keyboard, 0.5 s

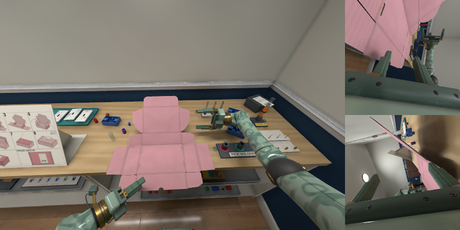R 140 436 429, -100 8 5, 8 100 0, 110. L -128 506 144, 67 32 67, 37 -93 8, 49. Base. Head -2 43. Camera 570, 0 68 73, 100 0 0

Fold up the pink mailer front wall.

L> a18 f43 s32 k2 q5 l20
